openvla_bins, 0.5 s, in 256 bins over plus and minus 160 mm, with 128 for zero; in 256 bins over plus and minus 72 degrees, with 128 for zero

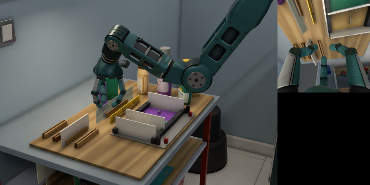R -111 32 1299, -10 95 31, 36 33 -87, 38, tips 0 -27 152, 24 14 152, -24 14 152. Base. Camera 1519, 0 -92 -38

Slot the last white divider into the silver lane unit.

61 141 112 129 71 108 65 128 128 128 128 128 128 128 128 128 128 128 128
